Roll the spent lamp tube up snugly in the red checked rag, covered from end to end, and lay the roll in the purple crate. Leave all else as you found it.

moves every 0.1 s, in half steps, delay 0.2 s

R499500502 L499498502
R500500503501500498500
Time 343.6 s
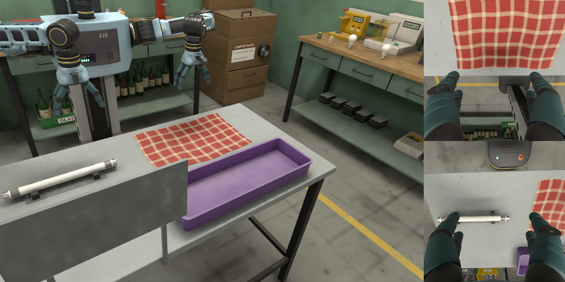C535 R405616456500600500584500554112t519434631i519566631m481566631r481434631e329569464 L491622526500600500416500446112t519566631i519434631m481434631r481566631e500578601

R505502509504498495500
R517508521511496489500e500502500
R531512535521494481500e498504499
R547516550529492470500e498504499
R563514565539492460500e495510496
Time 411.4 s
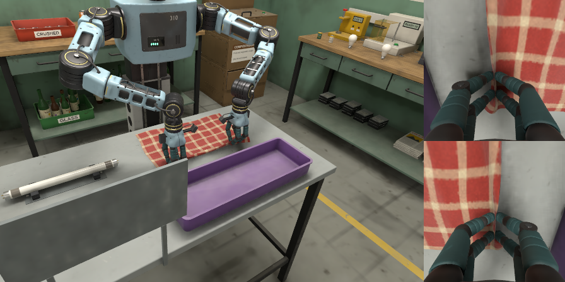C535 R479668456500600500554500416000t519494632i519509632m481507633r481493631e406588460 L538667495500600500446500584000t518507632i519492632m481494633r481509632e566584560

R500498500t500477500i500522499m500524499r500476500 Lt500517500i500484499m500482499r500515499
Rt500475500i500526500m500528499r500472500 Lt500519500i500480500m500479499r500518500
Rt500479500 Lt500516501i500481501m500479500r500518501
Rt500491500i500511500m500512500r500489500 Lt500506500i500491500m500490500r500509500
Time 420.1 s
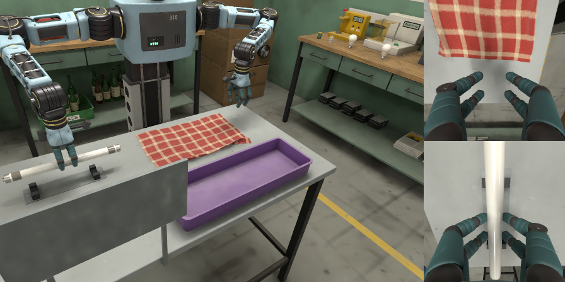C535 R400651430500600500554500416021t519483631i519520631m481520631r481482631e351572484 L541645536500600500446500584036t518526631i519474631m481474631r481526631e572573604

R609506588
R609506588e540510455
R609506588e550508450
R607506587
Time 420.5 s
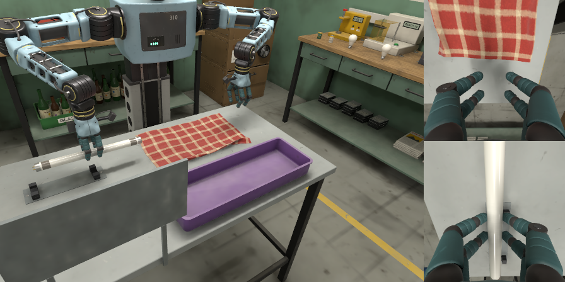C535 R418650444500600499554500416021t519483631i519520631m481520631r481482631e355574479 L541645536500600500446500584036t518526631i519474631m481474631r481526631e572573604

R607506587
R607506587
R607506587
R609508588
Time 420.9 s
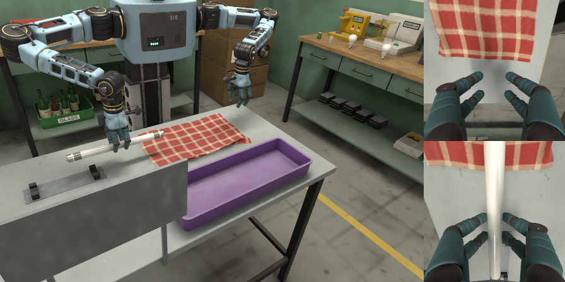C535 R434652456499600499554500416021t519483631i519520631m481519631r481482631e362576473 L541645536500600500446500584036t518526631i519474631m481474631r481526631e572573604

R607508587501502498500
R609506588e620524457
R607506587e626524467
R607506587e631524476
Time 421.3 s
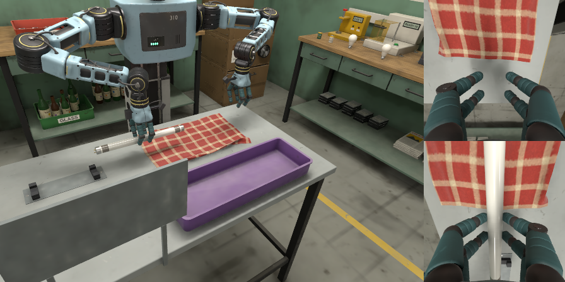C535 R452653470499600500554500416021t519483631i519520631m481519631r481482631e378580464 L541645536500600500446500584036t518526631i519474631m481474631r481526631e572573604

R607506587e634528488
R607506587e635528500
R606508586e632526510
R604506584
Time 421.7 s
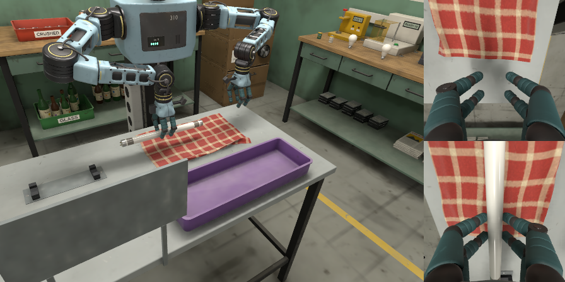C535 R469654484499600500554500416021t519483631i519520631m481519631r481482631e399584459 L541645536500600500446500584036t518526631i519474631m481474631r481526631e572573604

R593506576
R574504561
R551502542
R527500524
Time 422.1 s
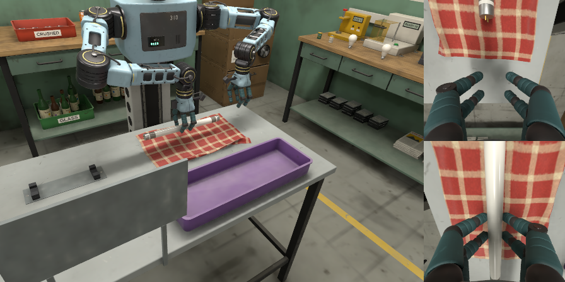C535 R486656497499600500554500416021t519483631i519520631m481519631r481482631e420588461 L541645536500600500446500584036t518526631i519474631m481474631r481526631e572573604

hold
hold
hold
hold
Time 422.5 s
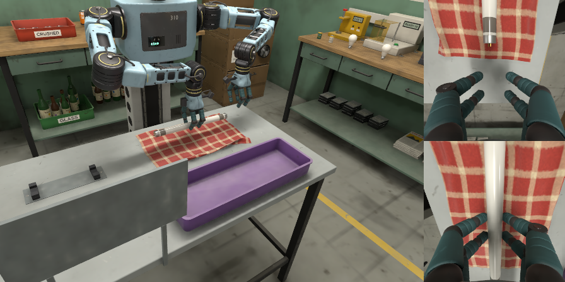C535 R493656503500600500554500416021t519483631i519520631m481519631r481482631e428590464 L541645536500600500446500584036t518526631i519474631m481474631r481526631e572573604

hold
hold
R496500499
R494500498
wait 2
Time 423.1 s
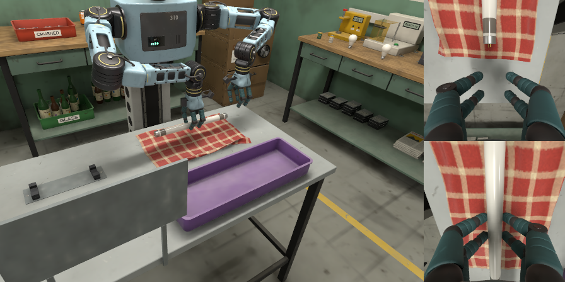C535 R493656502500600500554500416021t519483631i519520631m481519631r481482631e428590464 L541645536500600500446500584036t518526631i519474631m481474631r481526631e572573604

hold
hold
R497514500
R497528500
R496542499
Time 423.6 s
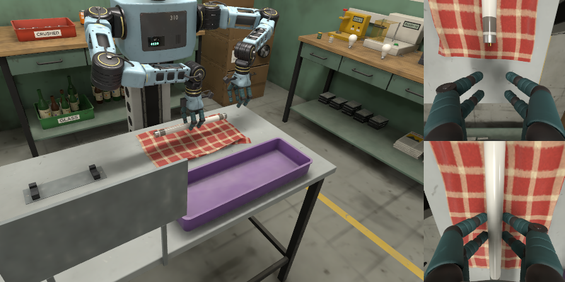C535 R493657502500600500554500416021t519483631i519520631m481519631r481482631e428590464 L541645536500600500446500584036t518526631i519474631m481474631r481526631e572573604

R496546499
R497546500
R497544500t500508498i500487496m500487496r500512496
R497530500t500503499i500495499m500496499r500504499
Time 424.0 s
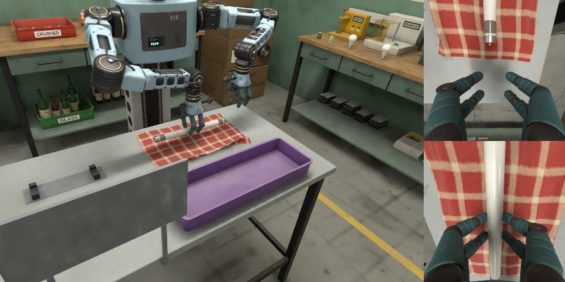C535 R493663502500600500554500416021t519483631i519520631m481519631r481482631e427592465 L541645536500600500446500584036t518526631i519474631m481474631r481526631e572573604

Rt500499500i500501500m500501500r500499500
Rt500497500i500503500m500503500r500497500
Rt500495500i500505500m500505500r500495500
Rt500489500i500510500m500510500r500489500
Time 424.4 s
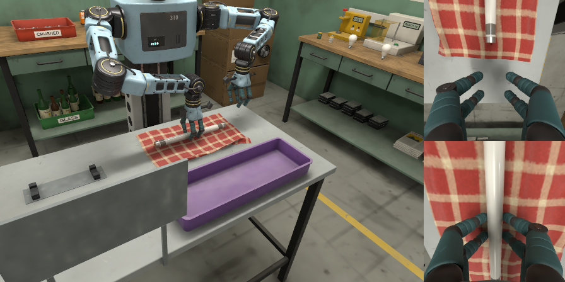C535 R493668502500600500554500416025t519481631i519522631m481522631r481481631e428595466 L541645536500600500446500584036t518526631i519474631m481474631r481526631e572573604

Ri500508500m500508500r500491500
Rt500494500i500505500m500505500
hold
hold
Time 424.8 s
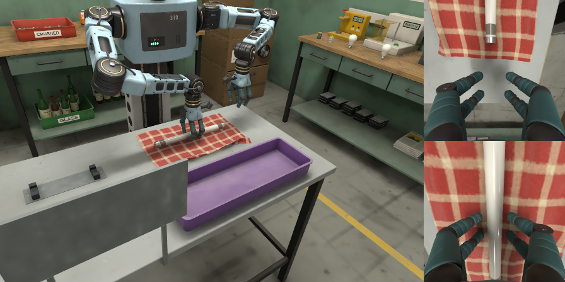C535 R493668502500600500554500416043t519471631i519530631m481530631r481471631e427595466 L541645536500600500446500584036t518526631i519474631m481474631r481526631e572573604

hold
R497496500
R497494500e504492498
hold
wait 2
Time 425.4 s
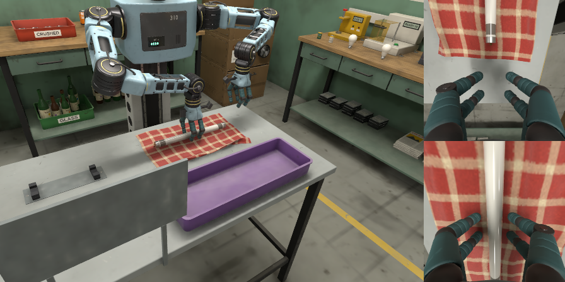C535 R493667502500600500554500416043t519470631i519530631m481530631r481471631e427595466 L541645536500600500446500584036t518526631i519474631m481474631r481526631e572573604

hold
R499478502 L483504499
R493458502t500501500i500499500m500499500 L466510498
R467444500t500504499i500494499m500494499r500506499 L440520499
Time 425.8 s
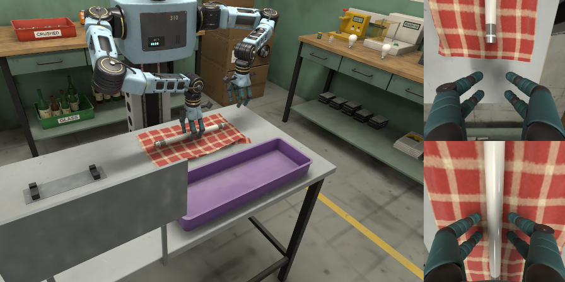C535 R493667502500600500554500416043t519470631i519530631m481530631r481471631e428594466 L541645536500600500446500584036t518526631i519474631m481474631r481526631e572573604

R436442501t500503500i500496500m500496500r500503500 L417528498
R400458500t500504500i500493499m500493499r500506499 L399536499e506518418
R376476502t500499500i500499500m500499500r500499500 L387538498
R364494502t500500501i500501500m500501500r500500501e384482480 L387538498
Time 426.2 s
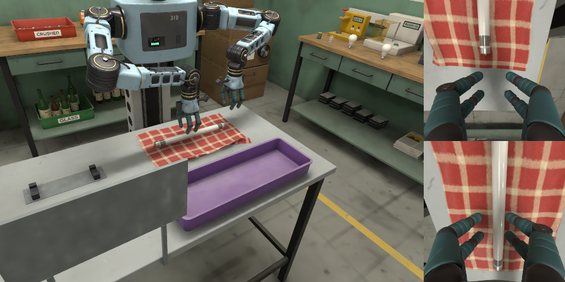C535 R487659502500600500554500416036t519473631i519526631m481526631r481474631e424591463 L532649536500600500446500584036t518526631i519474631m481474631r481526631e573575598

R364500502 L394536498
R384502502t500501500 L412530499
R409502505 L432524500
R443500504 L459514501
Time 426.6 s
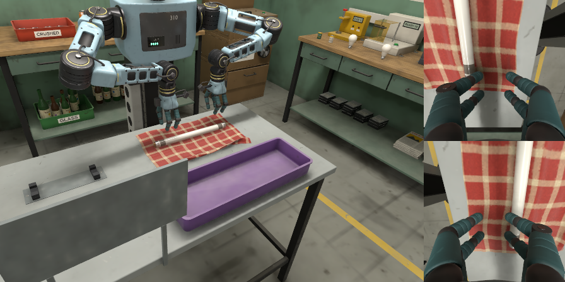C535 R464657502501600500554499416036t519474631i519526631m481526631r481474631e402588460 L513655535501600500446500584036t518526631i519474631m481474631r481526631e572581579

L479506501
hold
hold
hold
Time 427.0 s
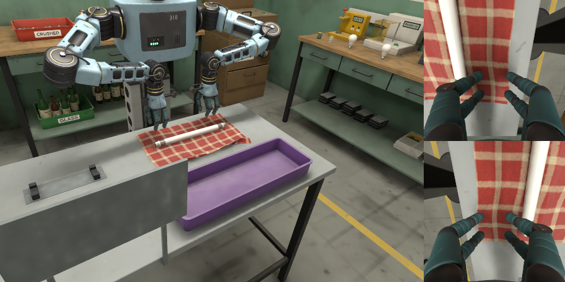C535 R457657502501600500554500416035t519474631i519526631m481526631r481474631e395587460 L508657535500600500446500584036t518526631i519474631m481474631r481526631e571583574

R493510509 L495510509
R489522517 L492522514
R484534523 L488534519
R485540526 L488540519
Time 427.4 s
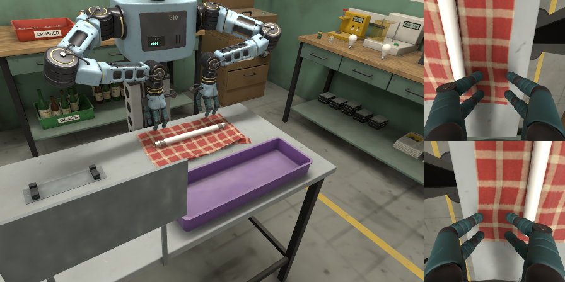C535 R457658503500600500554500416035t519474631i519526631m481526631r481474631e395587460 L508658535500600500446500584036t518526631i519474631m481474631r481526631e571584574

R487540520 L490540515
R490538515 L494538511
R494536508 L495534506
R496532505 L498532503
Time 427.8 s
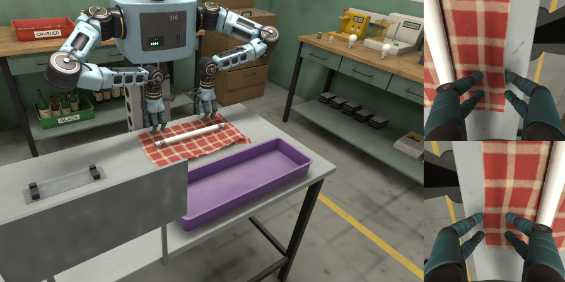C535 R455664506500600500554500416035t519474631i519526631m481526631r481474631e396591461 L506664538500600500446500584036t518526631i519474631m481474631r481526631e570587573

R499522502 L499522502
R499512502
hold
hold
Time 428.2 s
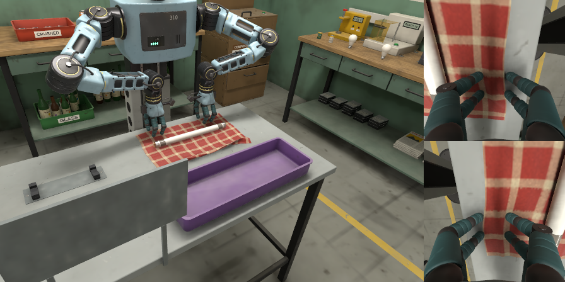C535 R454669507500600500554500416035t519474631i519526631m481526631r481474631e396593462 L506669538500600500446500584036t518526631i519474631m481474631r481526631e569590573

hold
R501506498t500504500i500496500m500496500r500505500 L501504498t500495500i500504500m500505500r500495500
R504504495 L502502497
R503504492t500504500 L505502494t500495500i500504500
R505504491t500504500i500496500m500496500e504494498 L505502494t500495500i500504500m500504500r500495500
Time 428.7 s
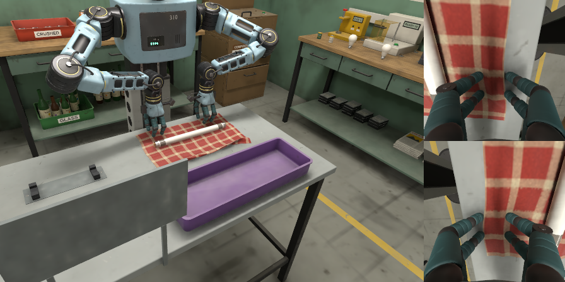C535 R454669507500600500554500416033t519476631i519525631m481525631r481474631e396594462 L506669538500600500446500584033t518524631i519475631m481475631r481525631e569590573

R505504491t500504501i500496501m500496501r500506500 L505502494t500495500i500504500m500504500r500495500e502490494
R505504491t500504501i500496501m500496501 L505502494t500495500i500504500m500504500r500495500e499494494
R503504492t500505500i500496501m500496501 L505502491t500495500i500504500m500504500r500495500
R503504492t500506499i500496500m500496500r500506499 L505502491t500495500i500504501m500504501r500495500
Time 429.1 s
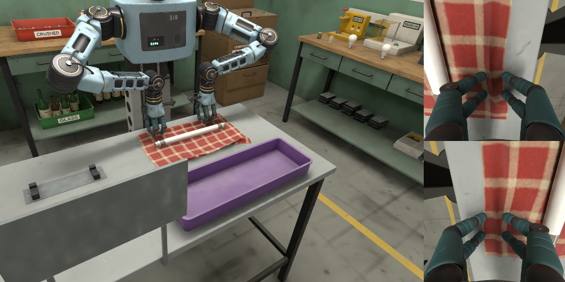C535 R455669506500600500554500416023t519481631i519520631m481520631r481477631e396593462 L507669537500600500446500584023t518518631i519479631m481480631r481520631e569589573

R505506494t500506499i500495500m500495500r500506500 L506502492t500495500i500504501m500504501r500495500
R505504494t500505500i500496500m500496500 L505502494t500495500i500504501m500504501r500495500
R503504492t500504500i500496500m500496500r500505500 L505502494t500495500i500504500m500504500r500495500
R503504492t500504500i500496500m500496500r500505500 L505502494t500495500i500504500m500504500r500495500
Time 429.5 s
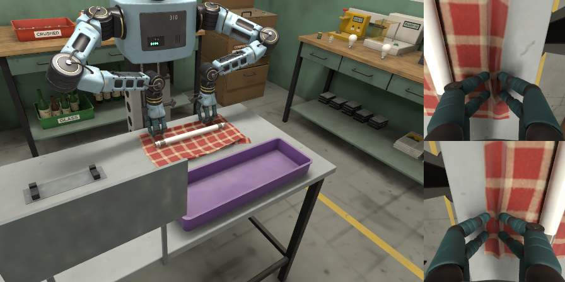C535 R456669504500600500554500416012t519487631i519515631m481515630r481483631e396592462 L507669536500600500446500584011t518513631i519485631m481486631r481515631e569589572

R503504492t500505500i500496501r500506500 Lt500495500i500504500m500504500r500495500
Rt500505500i500496501m500496501 L504502495t500495500i500504500m500504500r500495500
R504504495t500505500i500496500r500506499 Lt500494499i500504500m500504500r500495500
Rt500505500i500495500m500496501r500506500 L502502497t500493499i500505500m500504500r500495500
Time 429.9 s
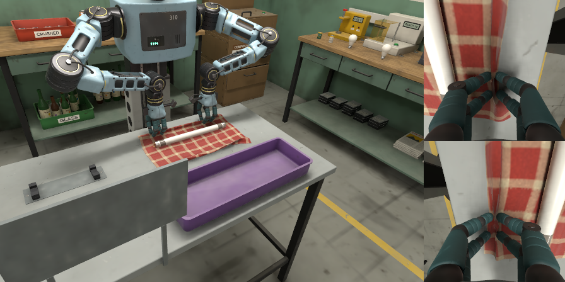C535 R456669503500600500554500416002t519492631i519510631m481511631r481486631e397592461 L508669535500600500446500584004t518509632i519489631m481490631r481510631e569588572

R504494495t500506500i500495500m500495500r500505500 L505492494t500493499i500505500m500505500r500494500
R506482489t500502499m500495500r500505500 L507482488t500498499i500501500
R511470483t500501499i500499499m500494500r500505500 L511470483m500506499r500492499
R512462479m500493499r500507499 L512460481m500508499
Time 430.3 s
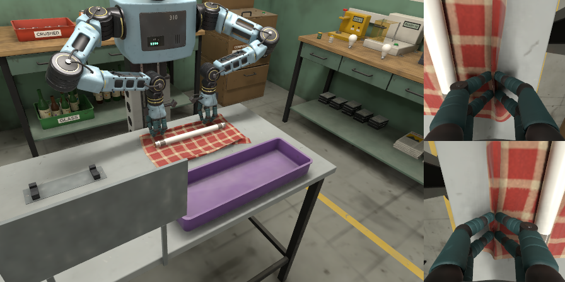C535 R457668503500600500554500416000t519494633i519509632m481507632r481491632e396592461 L508668534500600500446500584000t518506633i519490632m481492632r481508633e569588573

R514458476r500508499 L515456478t500492497i500510496m500510496r500489495
R519456469t500503499i500496499m500494498r500505498 L517456472t500484493i500522490m500522488r500478487
R523460465t500511495i500484493m500483491r500517491 L522458466t500478487i500531481m500532478r500467477
R528462458t500518490i500473485m500471482r500527483 L527462460t500477486i500533479m500533477r500465476
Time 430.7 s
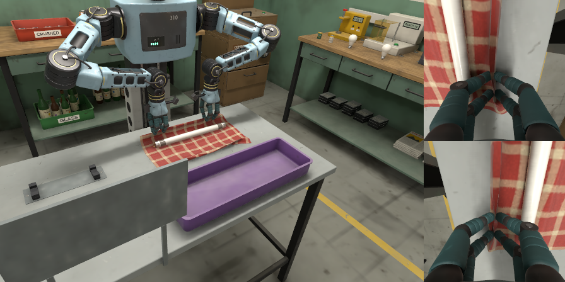C535 R459662499500600500554500416000t519493632i519510632m481507633r481492633e396589461 L511662531500600500446500584000t518506632i519490632m481492633r481508634e570585573

R530470455t500523486i500467478m500465475r500534476 L530470455r500466476
R530478452i500467479e512478494 L530478452i500533479e500480487
R530490452t500522487 L529490454e496486482
R529498454m500466476 L527500455
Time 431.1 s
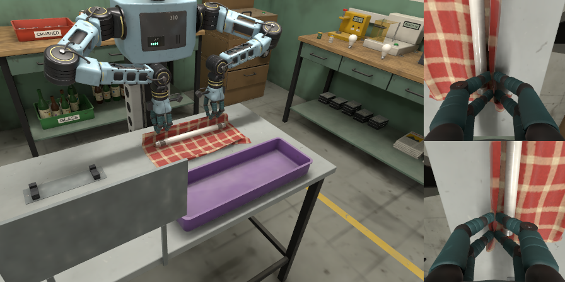C535 R464656491500600500554500416000t519494631i519508632m481506633r481492633e397585459 L516656523500600500446500584000t518505632i519490632m481492633r481507633e571581572

R526506457r500533478 L527508460
R523510465r500531479 L523510465
R516508477 L516508477
hold
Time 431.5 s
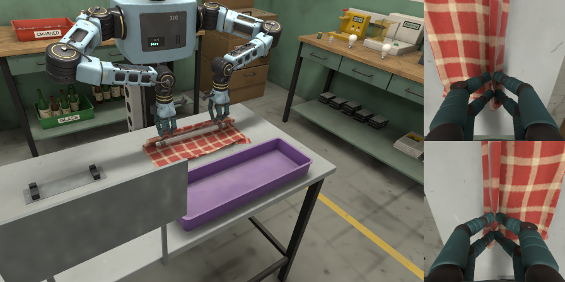C535 R468656484500600500554500416000t519494631i519508632m481504632r481495631e398583459 L520656516500600500446500584000t518505632i519490632m481492633r481507633e570580570

R502502497
hold
hold
hold
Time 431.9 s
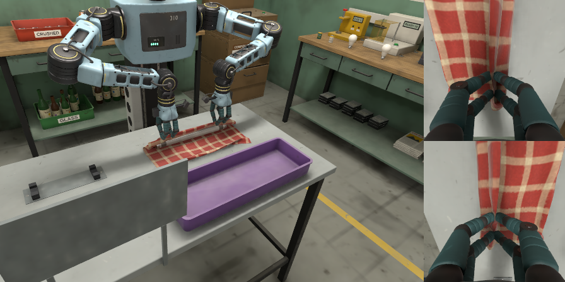C535 R470657482500600500554500416000t519494631i519508632m481504632r481495631e400584459 L521657514500600500446500584000t518505632i519490632m481492633r481507633e570580569

hold
hold
R500500503 L499500502
hold
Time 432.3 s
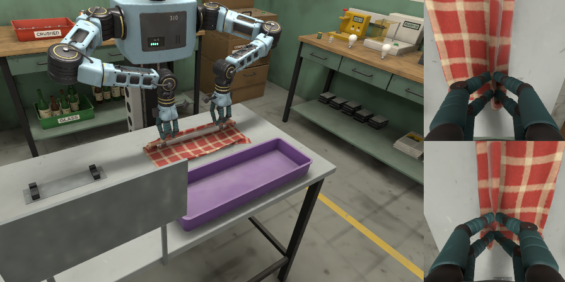C535 R470657482500600500554500416000t519494631i519508632m481504632r481495631e400584459 L521657514500600500446500584000t518505632i519490632m481492633r481507633e570580569

hold
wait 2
R504508495 L503508492
R507516488 L508516486
R511526483 L512526481
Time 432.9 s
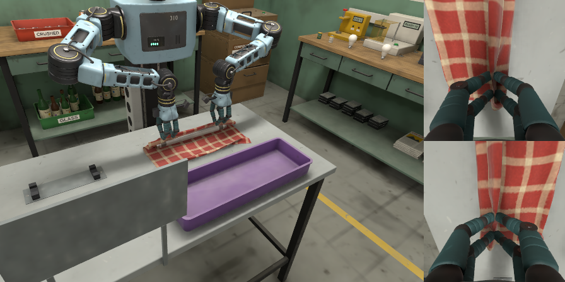C535 R470658482500600500554500416000t519494631i519508632m481504632r481495631e400584459 L521657514500600500446500584000t518505632i519490632m481492633r481507633e570581569

R510530480 L512530481
R510534485 L508534486
R506532489 L505532491
R502524497 L502524497
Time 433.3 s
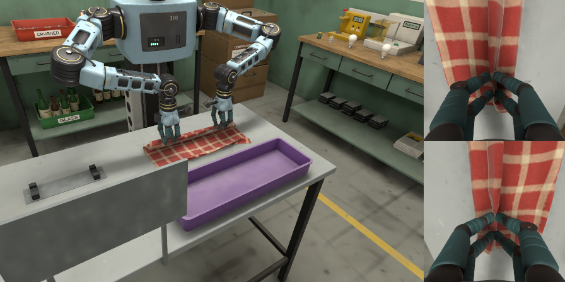C535 R472662479500600500554500416000t519494631i519508632m481504632r481495631e402586459 L523662511500600500446500584000t518505632i519490632m481492633r481507633e569583567

hold
R499504502
hold
hold
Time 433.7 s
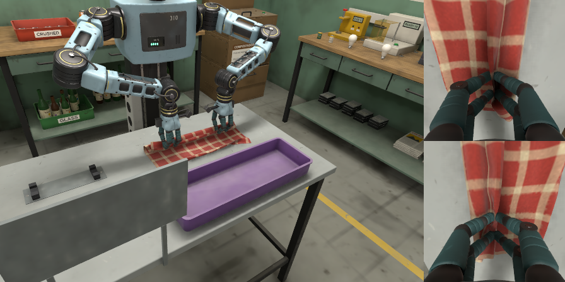C535 R473665478500600500554500416000t519494631i519508632m481504632r481495631e402587460 L524665510500600500446500584000t518505632i519490632m481492633r481507633e568584566

hold
R501498498i500468479r500530479 L500498500
R502498497t500514491i500477486m500478485r500521486 L502496497t500485491i500524486m500524485r500475484
R505496494t500496498i500498496m500500496r500500497 L503496492t500504498i500504496m500503495r500498495
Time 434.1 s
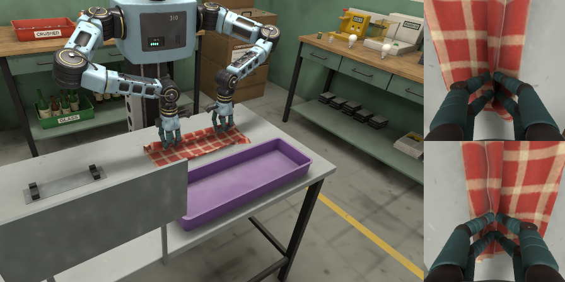C535 R473665478500600500554500416000t519494631i519508632m481504632r481495631e402587460 L524665510500600500446500584000t518505632i519490632m481492633r481507633e568584566

R503494492498500499500t500482500i500515500m500519499r500482500 L503494492498500499500t500518499i500487499m500485498r500516498
R502486494489500494500t500482500i500519500m500521499r500480500 L502486494489500494500t500521500i500483500m500481499r500520499
R501478496479500488500t500482501i500520501m500518501r500482501 L501478498480500487500t500519500i500481501m500480500r500520500
R500470503469500481500t500489500i500510500 L499470502469500481500t500508500i500490500m500490500r500510500e508484516
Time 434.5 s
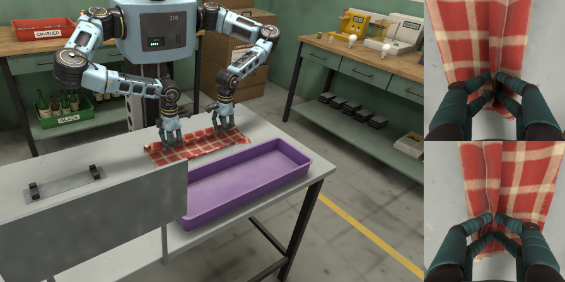C535 R473665477500600500554500416011t519485631i519513630m481512630r481488630e402587460 L524665509500600500446500584011t518514631i519487630m481487630r481512631e568584566

R499466507465500477500t500496500 L495466503465500477500m500497500
R499470512461500475500t500501500m500502500 L491470505461500475500t500499500
R497478513460500473500i500499500e492500501 L488478509460500473500
R496484515460500473500e499504502 L487484510459500475500i500501500
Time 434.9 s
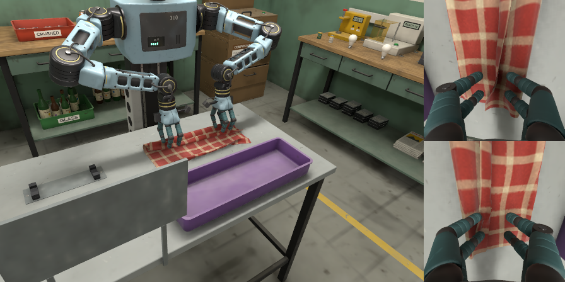C535 R474660477510598483553480417039t519472631i519527631m481525631r481474631e400586459 L525660508511598484447520583037t518527631i519473631m481474631r481527631e569582568

R496488518460500473500 L484488510459500475500
R497488520460500473500 L483488512459500475500
R495490522458500472500 L482490514457500474500
R497490523458500472500 L480490512457500474500e485536483
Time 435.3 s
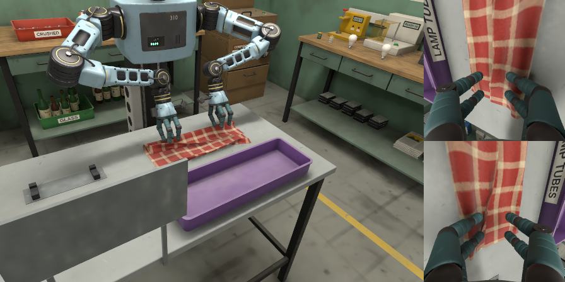C535 R474658478524589462548455425036t519474631i519526631m481526631r481474631e399586460 L523658509524589462452545575036t518526631i519474631m481474631r481527631e570583570

R497492523458500472500 L480490512457500474500e482538478
R497490523459500475500 L480490512459500475500e478538473
R495492522459500475500 L480492512459500475500e475544473
R495492522461500475500 L481492511461500475500e474552482
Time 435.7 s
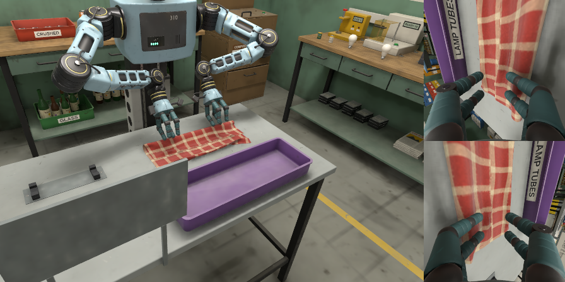C535 R473656481536574443540432438036t519474631i519526631m481526631r481474631e402592461 L521656511536574443460567562036t518526631i519474631m481474631r481527631e568589569

R497494520465500477500e526542518 L484492510466500478500e475556496
R499494514477500484500e514532514 L488494509476500486500
R498496509 L492496507486500492500
hold
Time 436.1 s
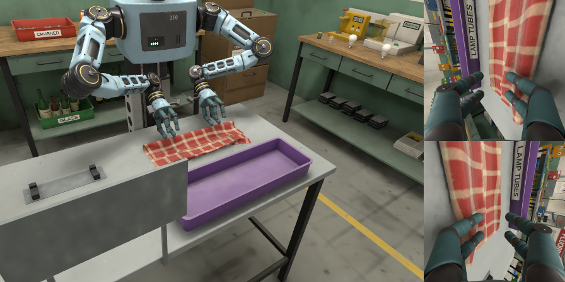C535 R473655484545555429530417454036t519474631i519526631m481526631r481474631e407598463 L518654512545555430470583547036t518526631i519474631m481474631r481527631e564597565

hold
hold
R499500502
hold
L499500502
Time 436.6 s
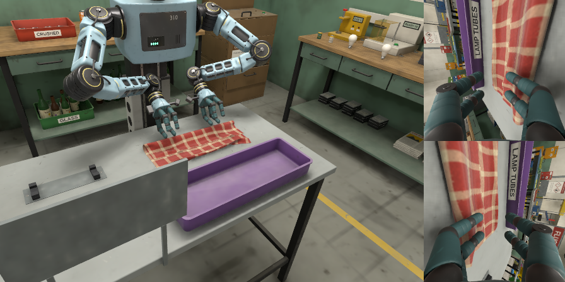C535 R473654485546552428528414456036t519474631i519526631m481526631r481474631e408601465 L518654512546551428472586543036t518526631i519474631m481474631r481527631e562600566

R495506506 L498508503
R494514511e491518508 L495514506e497516513
R493520512e487524513 L495520506e495522519
R494522508e484524513 L498520506e495522522
R501514498e483516509 L504514495e500514520
R510508485e479508504 L512508484e504506518
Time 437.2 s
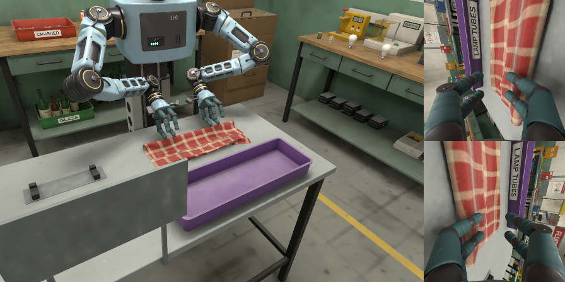C535 R472656486546552428528414456036t519474631i519526631m481526631r481474631e407604466 L517656513546551428472586543036t518526631i519474631m481474631r481527631e562603568

R520504468e477502500 L522502466e508500519
R525500459 L531502451
R521492463t500497501r500497501 L540500440t500500501
R513484480 L542500434
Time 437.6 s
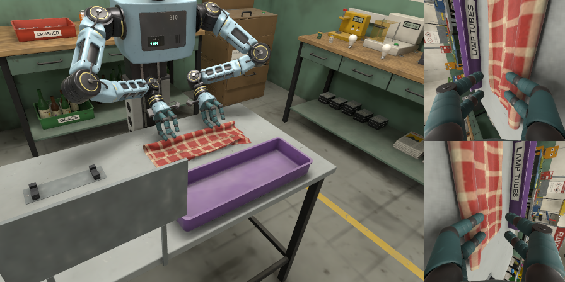C535 R474658484546552428528414456033t519476631i519526631m481526631r481476630e404605467 L519658511546551428472586543035t518526631i519474631m481474631r481525631e562603570

Rt500497501r500497501 L542500434t500501501r500502501
R501494498t500499500r500499500 L541500438e507478488
R502506494 L535500449r500503501
R506512489t500501499 L527498460
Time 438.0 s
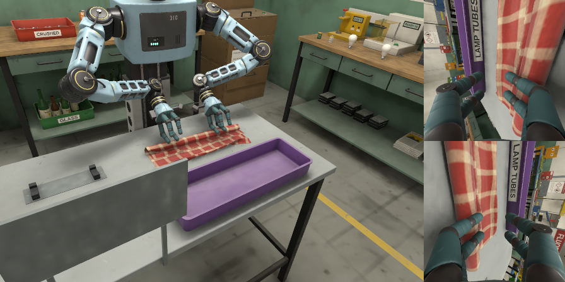C535 R476656479546552428528415456036t519473632i519526631m481526631r481474631e403604466 L525658500546552428472586544035t518525631i519474631m481474631r481524631e564601570

R511512483r500501500 L518490474t500501500r500503501
R516508477 L510480485
R523504465 L502480497
R531502451t500497501r500496501e505480491 L494486508r500500499
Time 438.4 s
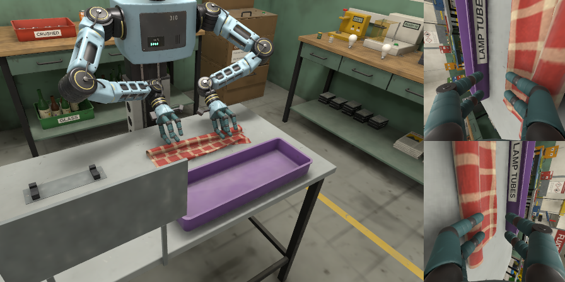C535 R477657478546552428528414456034t519476630i519526631m481526631r481476631e403604466 L530657493546552428472585544036t518526632i519474631m481474631r481526631e564598569

R540502440t500496502r500495501e507476488 L489492517r500499499
R542502434t500495502r500494501e509476489 L487498520
R543502432t500494501r500494501e510480490 L487504523
R541502435t500494501r500493501e509484492 L487510520
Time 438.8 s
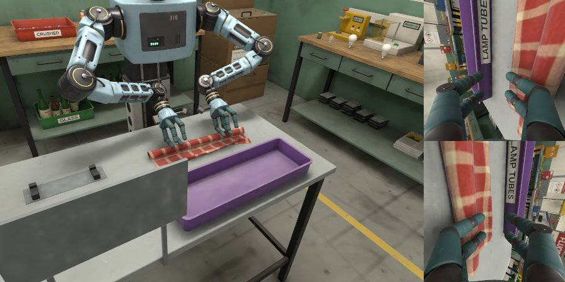C535 R482658471546552428528414456032t518477630i519526631m481526631r481477631e403601465 L530655493546552428472586543036t518526632i519474631m481474631r481527631e565597569

R535502446t500494501r500493501e509488495 L493514509
R528502458t500495501r500493501e508492496 L501516498
R518494474e505492497 L508512486
R511484483r500495500e502492497 L516508477
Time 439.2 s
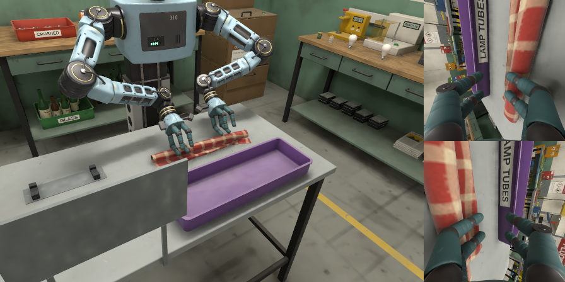C535 R489657459545552428528415456036t518473632i519526631m481526631r481474631e405597463 L528656496546551428472586543036t518526632i519474631m481474631r481526631e564599570

R504482495r500497500e500492497 L524502463
R497484508t500501499r500500499 L531502451
R490492515t500504499i500496500m500496500r500505499 L540502440
R490498520t500508498i500491498m500491498r500511498 L544502435t500503500r500503501e499484479
